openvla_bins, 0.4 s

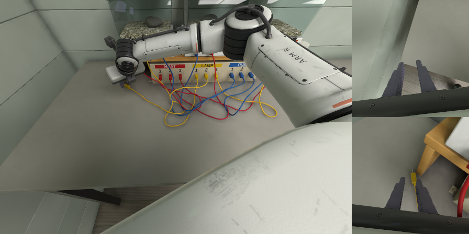R -240 -160 598, -39 9 92, 79 -47 38, 27. L -495 80 193, -17 32 93, 89 -35 29, 30. Base. Head -27 51. Camera 416, 0 -63 -78

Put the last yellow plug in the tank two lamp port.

128 126 133 128 128 128 55 128 128 128 128 128 128 61 128 128 128 128 128
